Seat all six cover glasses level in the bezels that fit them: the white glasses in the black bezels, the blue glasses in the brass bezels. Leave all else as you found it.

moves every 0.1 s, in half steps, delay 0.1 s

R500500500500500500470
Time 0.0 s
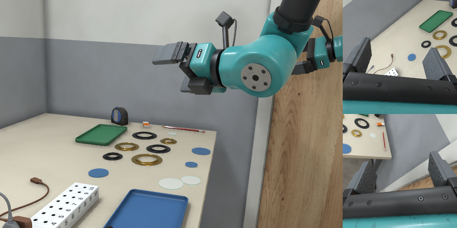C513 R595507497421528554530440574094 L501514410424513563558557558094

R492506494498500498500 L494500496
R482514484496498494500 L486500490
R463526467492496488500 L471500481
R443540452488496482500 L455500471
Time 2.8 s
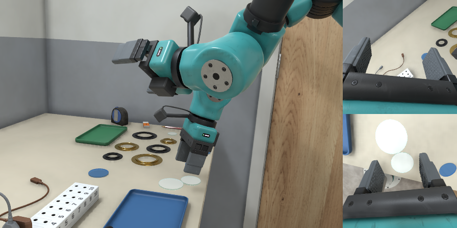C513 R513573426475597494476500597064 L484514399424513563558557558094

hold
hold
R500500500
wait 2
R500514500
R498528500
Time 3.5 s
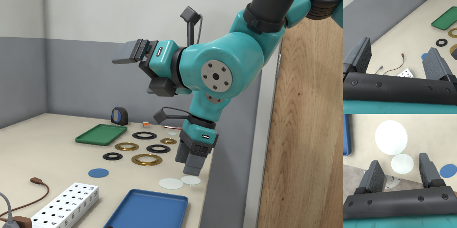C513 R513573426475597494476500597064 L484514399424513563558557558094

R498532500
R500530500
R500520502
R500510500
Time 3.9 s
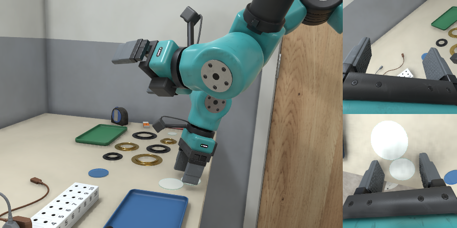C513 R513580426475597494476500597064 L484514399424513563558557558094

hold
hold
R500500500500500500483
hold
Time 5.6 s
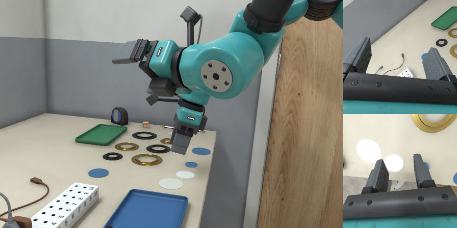C513 R506566445475597500501501600047 L484514399424513563558557558094

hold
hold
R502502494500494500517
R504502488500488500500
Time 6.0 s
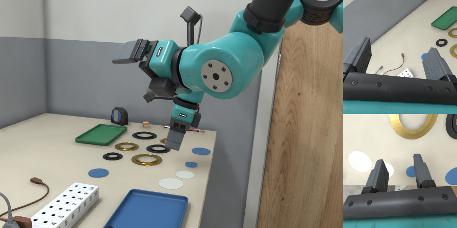C513 R505566448475597501506501600047 L484514399424513563558557558094

R507504478500480500500
R509506468500472502500
R511508466500466502500
R511510468500466502500
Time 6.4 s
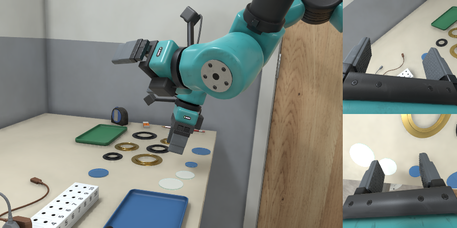C513 R506568443475597497488500599064 L484514399424513563558557558094

R511514470500468500500
R509518470500472500500
R509528472500480500500
R507534476
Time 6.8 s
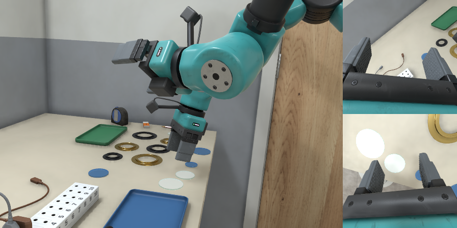C513 R509571436476597491466500594064 L484514399424513563558557558094

R506528484500498500500
R504518492500498500500
R500506498
R500504500
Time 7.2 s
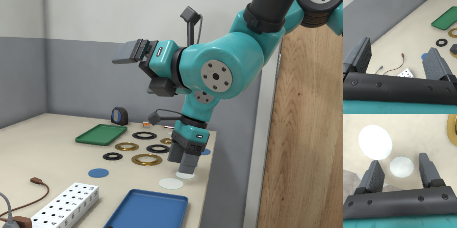C513 R510576433476597491464500593064 L484514399424513563558557558094

hold
R500500500
hold
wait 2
R500510500
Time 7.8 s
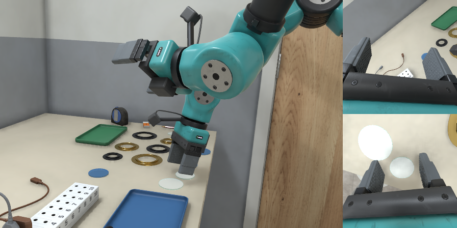C513 R510576433476597491464500593064 L484514399424513563558557558094

R502518500498500502500
R502520500
R502516500500500500500
R500510500
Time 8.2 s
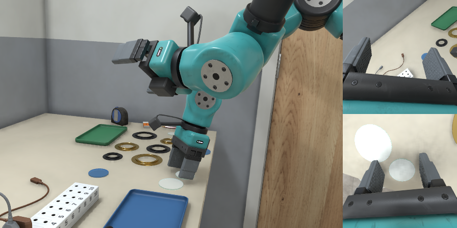C513 R510580433475596490464500593064 L484514399424513563558557558094

hold
R500502500
R500500500500500500483
R500500500
hold
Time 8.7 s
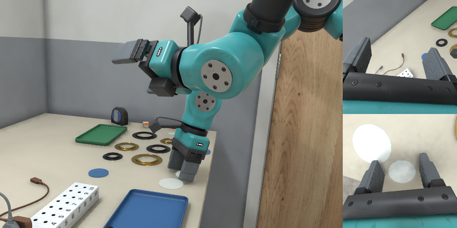C513 R510581433475596490464500593056 L484514399424513563558557558094

hold
hold
hold
R498484502
R496466508500502500500
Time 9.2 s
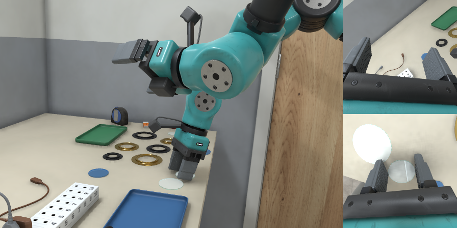C513 R510581433476596490464500593049 L484514399424513563558557558094

R493442520500506500500
R487432534500510500500
R485450540500520500500
R483480544500530498500
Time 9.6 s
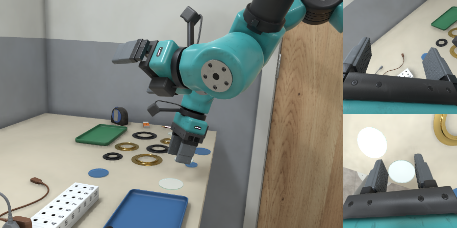C513 R508568439475596492470500595049 L484514399424513563558557558094

R479494555500536498500
R478500565500536498500
R478500567500536498500
R476500569502536498500
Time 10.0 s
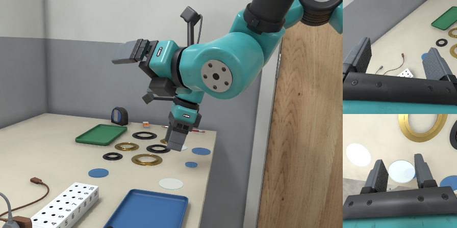C513 R503567451475597498495501600049 L484514399424513563558557558094

R476502569502536498500
R476502569500538500500
R476500569500538500500
R478500565500536498500
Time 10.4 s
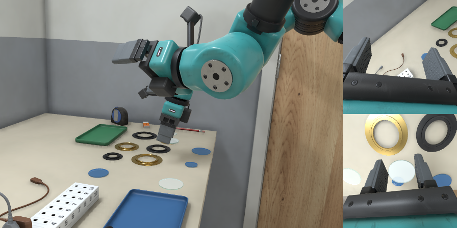C513 R498567466476597505524501597049 L484514399424513563558557558094

R481502553500534498500
R485510544500532500500
R487518538502522500500
R487528536502512500500
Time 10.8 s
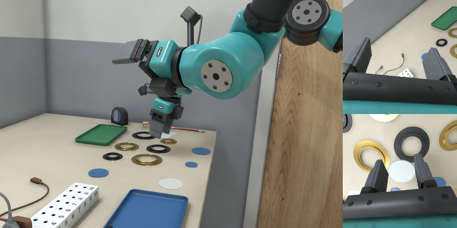C513 R495568477479597509545501589049 L484514399424513563558557558094

R489534530500506500500
R493536522500504500500
R496528514500504500500
R498518508
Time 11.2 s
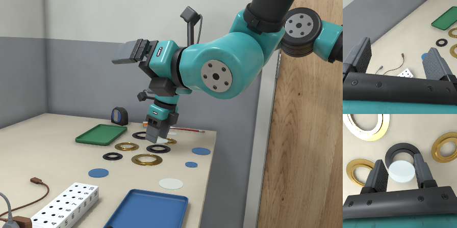C513 R492575484480597511551501586049 L484514399424513563558557558094

R498508504
hold
hold
hold
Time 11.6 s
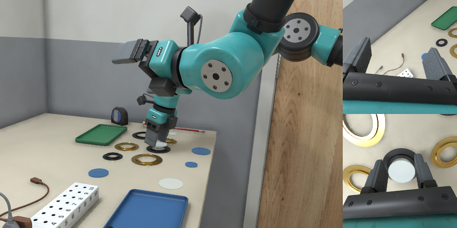C513 R492577484480597511552501586049 L484514399424513563558557558094

hold
R500506500498502496500
R500510500496500494500
R498512500498500496500
R500508500500500498500
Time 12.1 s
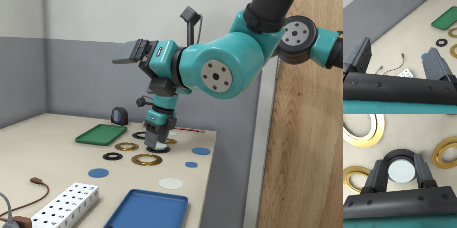C513 R492579484483598510552501585049 L484514399424513563558557558094

R498506500
R498502502500500502500
R498500502502500502500
R498500502502500502512
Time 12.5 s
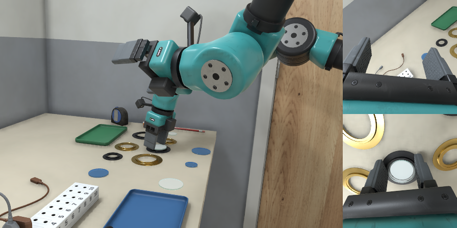C513 R492579485482598510552501585049 L484514399424513563558557558094

hold
hold
hold
hold
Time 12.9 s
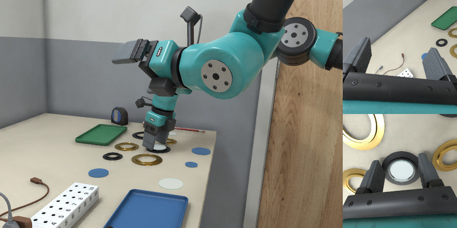C513 R491579485482598510552501585061 L484514399424513563558557558094

hold
R500486498
R504468494500498500488
R514450482500496502500
R527442467500492502500
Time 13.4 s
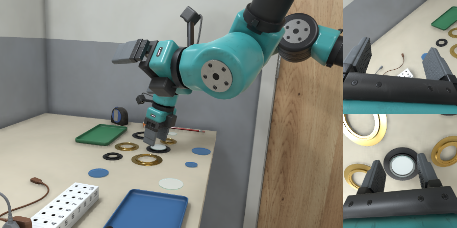C513 R493573483481598510551501586049 L484514399424513563558557558094

R543458445502484502500
R554484429502478504500
R558496420500476504500
R560500420500478502500
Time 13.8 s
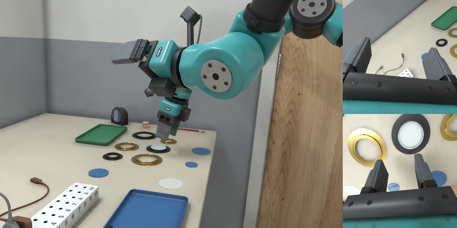C513 R504567468477597509538501593049 L484514399424513563558557558094

R552514433500480502500
R542526443500484502500
R531534461500490500500
R521534475500496500500
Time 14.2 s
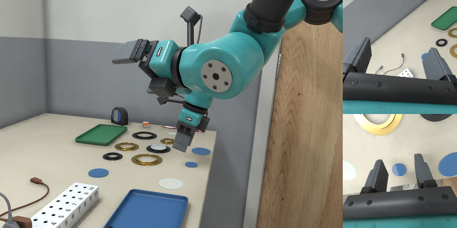C513 R512571457474596507527501596049 L484514399424513563558557558094

R512526488
R504516494
R502508496
R502504498
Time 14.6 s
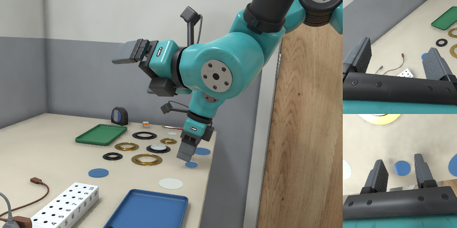C513 R515576454474596506526501597049 L484514399424513563558557558094

hold
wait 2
R500508500
R502516500
R502518502
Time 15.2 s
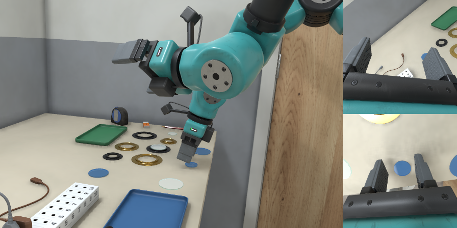C513 R515578454474596506526501597049 L484514399424513563558557558094

R500516502
R500512500
hold
hold
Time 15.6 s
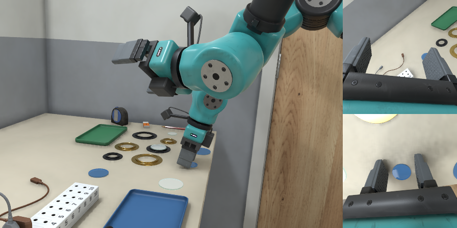C513 R515581454474596506526501597049 L484514399424513563558557558094

R500500500500500500483
hold
hold
hold
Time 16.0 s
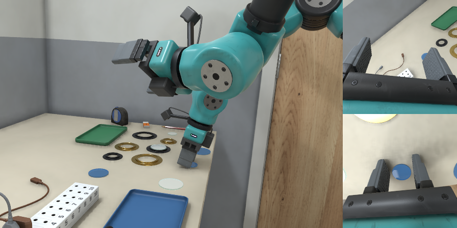C513 R515581454474596506526501597035 L484514399424513563558557558094

hold
hold
R500484502500500500497
R498466508
R493442520500502500500
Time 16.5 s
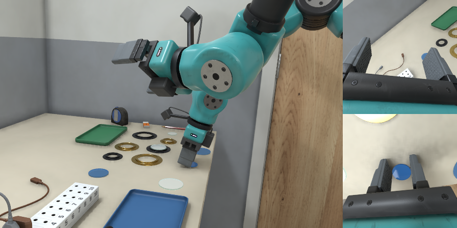C513 R515578454474596506526501597034 L484514399424513563558557558094

R487430536500506500500
R484448556500518498500
R478478577500530498500
R474498589498532498500
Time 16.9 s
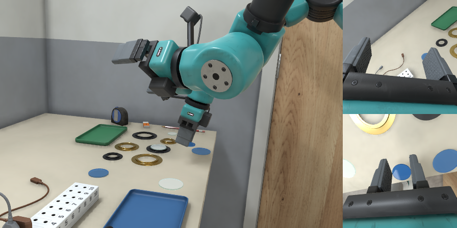C513 R512567464476597509535500594034 L484514399424513563558557558094

R471500599498534498500
R469500603500534498500
R471502601500532498500
R474504589498532498500
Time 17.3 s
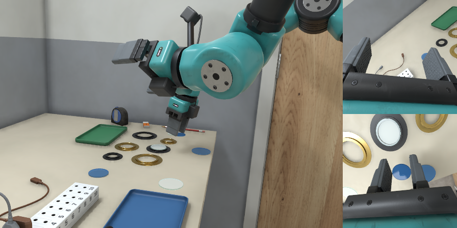C513 R506566486480597513558501582034 L484514399424513563558557558094

R478508575500530498500
R482518559500522498500
R487530546500512500500
R491538532
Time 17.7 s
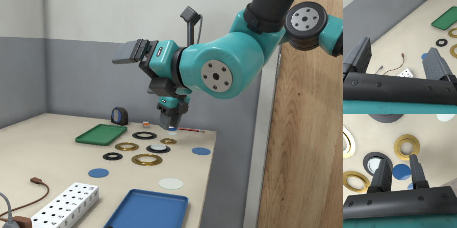C513 R501569501485598515572501569034 L484514399424513563558557558094

R493538522502502500500
R496528514500502500500
R498516506500502500500
R498506502
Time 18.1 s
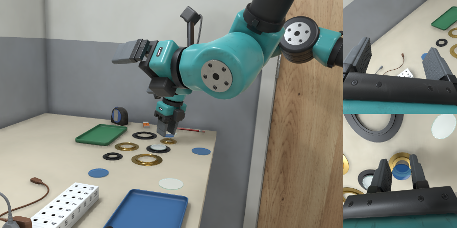C513 R500576505485598515574501568034 L484514399424513563558557558094

R498504500
hold
hold
hold
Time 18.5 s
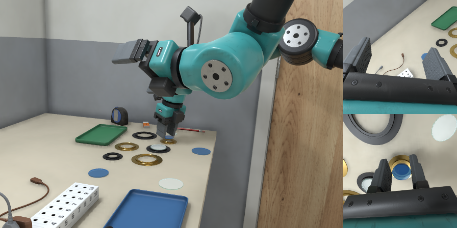C513 R500577506485598515574501568034 L484514399424513563558557558094

R500502500498500498500
R502506498496500496500
R502508498494500494500
R502508498494500494500
R500508500
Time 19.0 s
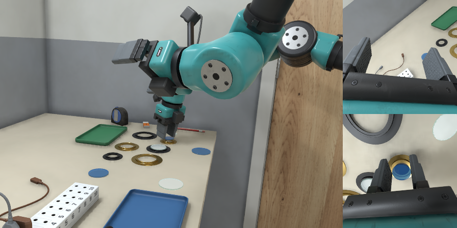C513 R500578505488599512574501568034 L484514399424513563558557558094

R500506500
R500504502502500502500
hold
R498500502502500502500
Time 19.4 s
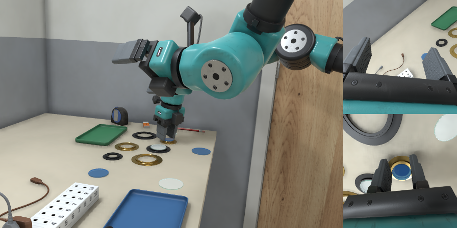C513 R500579505488599512574501568034 L484514399424513563558557558094

R498500502502500502512
R498500502502500502500
hold
hold
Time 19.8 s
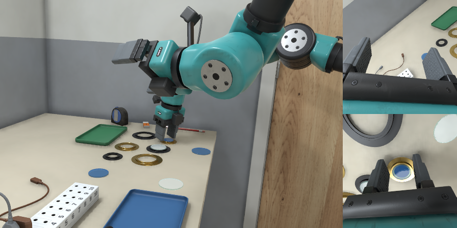C513 R500579506487598513574501568046 L484514399424513563558557558094

hold
hold
R502484498
R504468496500498500528
R516450488502494502500
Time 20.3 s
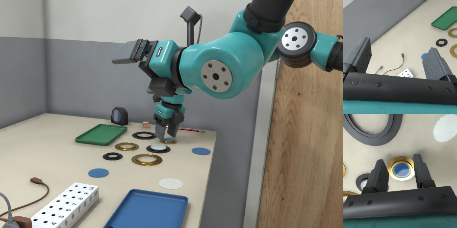C513 R500577506487598513574501568046 L484514399424513563558557558094

R529448475502490502500
R543460461502480502500
R557482448502470504500
R564494442504466504500
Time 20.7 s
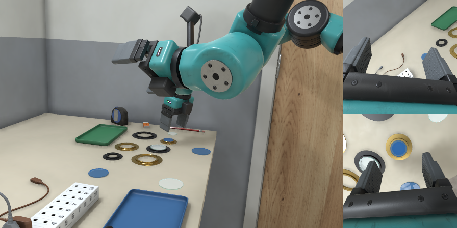C513 R509568497482597513563501578074 L484514399424513563558557558094

R565502444504466504500
R555514450502472504500
R545524461500480504500
R533532471500488502500
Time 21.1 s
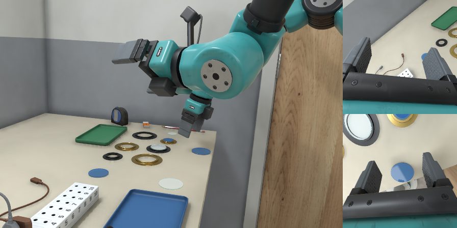C513 R520570487477597512547500588074 L484514399424513563558557558094

R524532481
R514526490498498500500
R506514496
R502506498
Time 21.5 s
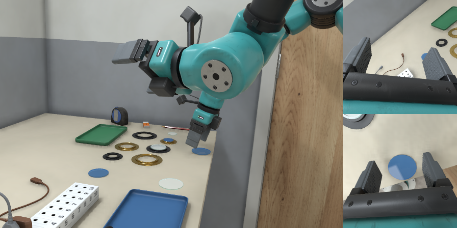C513 R525576484475596511543501590074 L484514399424513563558557558094

R502504498
hold
hold
hold
R500508500502500498500
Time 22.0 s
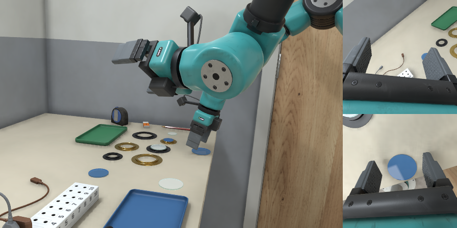C513 R525576484476596510543501590074 L484514399424513563558557558094

R500518498
R500520498
R502516500
R502512500
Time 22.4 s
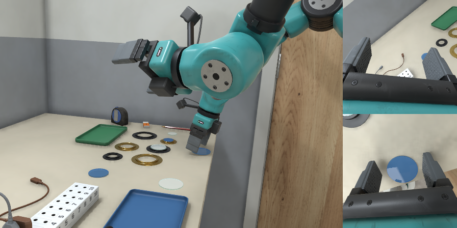C513 R525579483476597511543500590074 L484514399424513563558557558094

R500506500
hold
R500500500500500500483
hold
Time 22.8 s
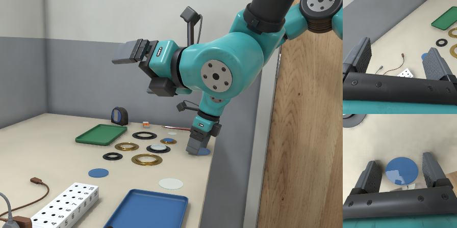C513 R525581484476597511543500590074 L484514399424513563558557558094

hold
hold
hold
hold
R498484498500500500497
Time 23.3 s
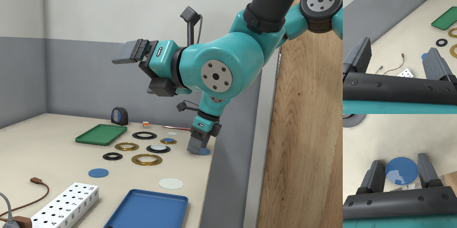C513 R525581483476597511543500590059 L484514399424513563558557558094

R494464496
R480442491
R464432483500502500500
R439450468500508498500
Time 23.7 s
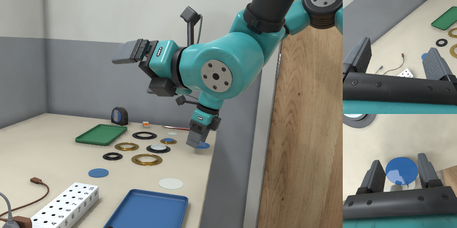C513 R523574482476597511543500590059 L484514399424513563558557558094

R419480454498510498500
R409498446498512498500
R409500448500512498500
R411504450500510498500
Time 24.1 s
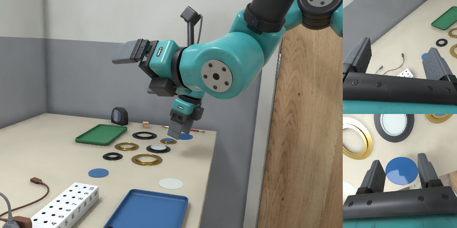C513 R505567472479597512550500587059 L484514399424513563558557558094

R419508456500510500500
R437518464500508500500
R453528471500504500500
R468534483
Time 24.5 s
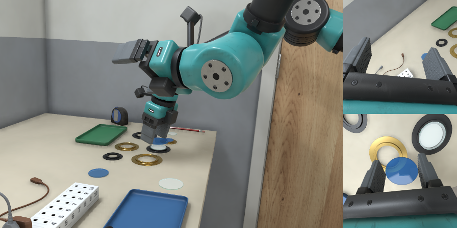C513 R489569463481597513556500583059 L484514399424513563558557558094

R478536489
R486530492
R494516496
R498508498
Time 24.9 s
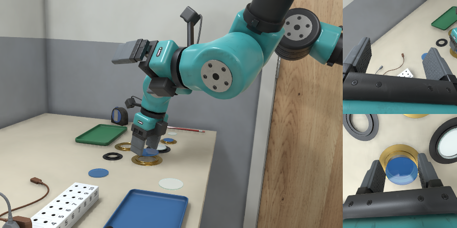C513 R484576461481597513556500583059 L484514399424513563558557558094

hold
R500502500
R500500500500502500500
hold
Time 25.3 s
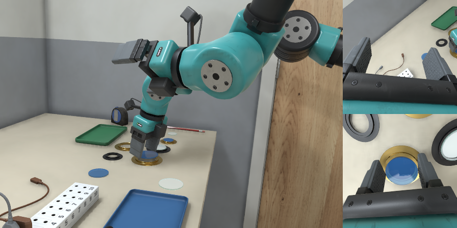C513 R484577461480597513556500583059 L484514399424513563558557558094

R500500500500500500500
hold
hold
R500504500498500498500
R500506498496500496500
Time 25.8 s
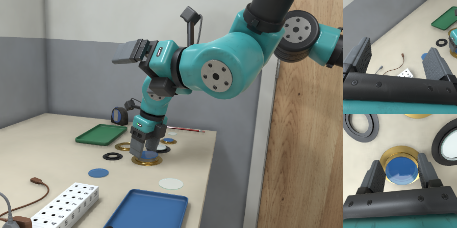C513 R484577461481597513556500583059 L484514399424513563558557558094

R500510498
R500508500
R500506502
R498500502502500502500
